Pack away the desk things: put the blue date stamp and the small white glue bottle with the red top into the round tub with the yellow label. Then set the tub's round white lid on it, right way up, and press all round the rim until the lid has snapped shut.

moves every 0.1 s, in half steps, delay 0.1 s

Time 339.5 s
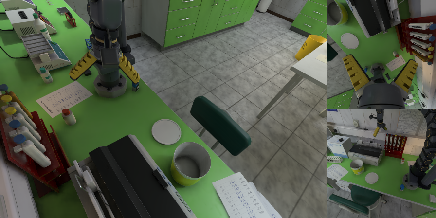C550 R477566321491599485402488483088e452508366

hold
R503510512503496502500
R509526532509490504495
R514542551514484505500
R518554566517478508497
R521560576520476510500
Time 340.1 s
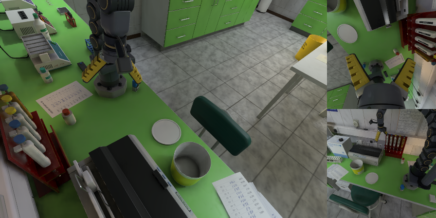C550 R479573329488599492405487473081e452510366

R520560577522476511497
R517560578520476510500
R516560579520476510496
R514558578518478509500
R514558578518478509497e534522501
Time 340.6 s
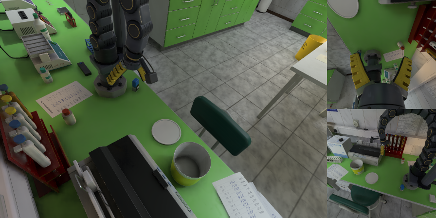C550 R484590351478597507415484449075e456516366

R513558580518478509500
R509558582518480509496
R507558580517480508500
R508558579517480508497
R504556581517482508500
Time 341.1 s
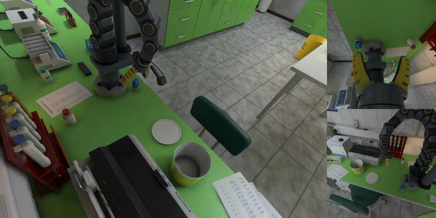C550 R487607374468593517429488431069e468524367

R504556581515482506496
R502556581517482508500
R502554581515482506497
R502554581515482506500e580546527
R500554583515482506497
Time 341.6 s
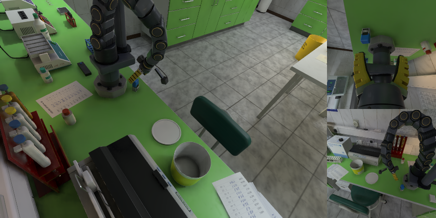C550 R487622397457587524443494418065e486536369

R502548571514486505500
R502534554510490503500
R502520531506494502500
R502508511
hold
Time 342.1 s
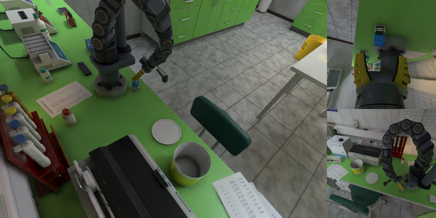C550 R488632412450583527452500412063e502547376

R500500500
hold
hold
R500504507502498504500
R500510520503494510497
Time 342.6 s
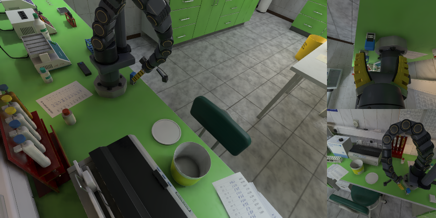C550 R487632412450583527452500412063e503548377

R502518534506488515500
R502524544510484520496
R495528546510486520500
R488536543508488519496
R480534533506492512500
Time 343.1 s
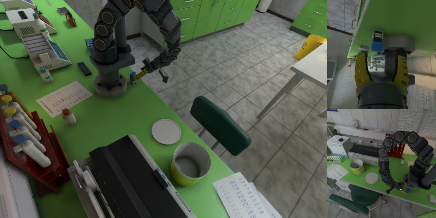C550 R487639422435571526462500407058e513559383

R473530520502496504497
R473526512
R476524509
R484516505
hold
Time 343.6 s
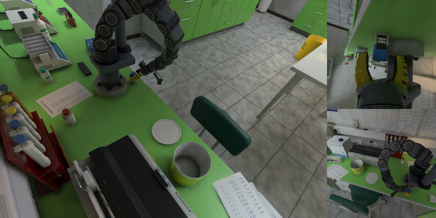C550 R480647427431568525465500406056e518570389

R500500500500500500500
hold
R500500500500500500496
R498502503502504501500
R492504507502512504460
R492504504501512506460
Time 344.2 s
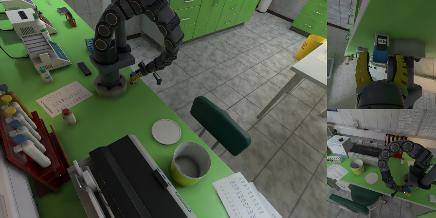C550 R479647428432568526464500407053e518571389

R496502502500506503460
hold
hold
R512490494500498500500
R531472486500494500500
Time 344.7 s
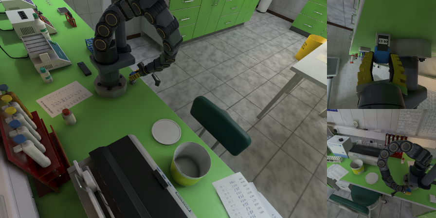C550 R478647428432566531459500409033e517573387

R546456472501490498500e495452494
R555446456501484498500
R551446438500476500500
R543454422500472500500
R538460413501468498500
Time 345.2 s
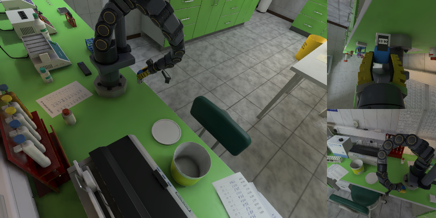C550 R491636418429567522470501404033e515560384

R536462412501466498500
R537462410501466498500
R535462411501466498500
R536464409501466498500
R537466410501466498500
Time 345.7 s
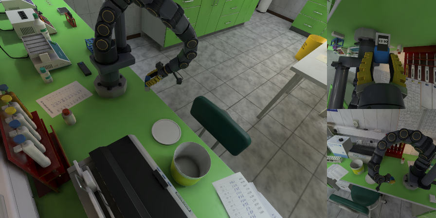C550 R501625394427569501500502400033e514550382

R539468409500466497500
R537470408500466497500
R538474406501466498500
R539478409501466498500
R540482407501466496500
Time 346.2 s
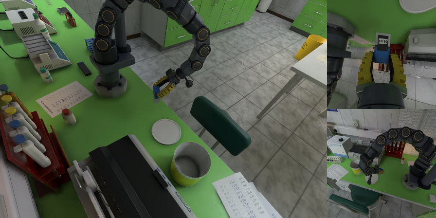C550 R511616368432570479532503405033e516543381

R538486406501466496500
R538488406501466498500
R539490404501466498500
R542496404501464496500
R542500404501464496500
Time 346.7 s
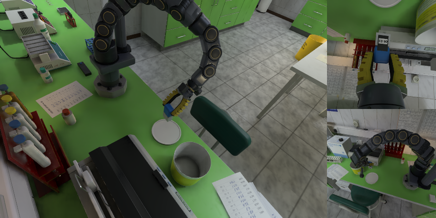C550 R523612342443572460560503420033e519543378

R539500404500464497500
R539502404501464496500
R542504404501464496500
R541504408502466497500
R536504419502470497500
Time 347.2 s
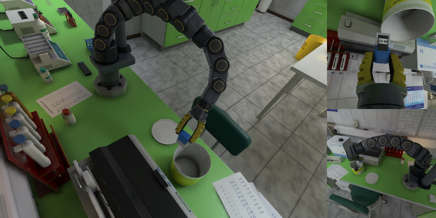C550 R534612316462574444583501445033e522548370

R525504436500478497500
R516504462500486497500
hold
R501500498500498500500
hold
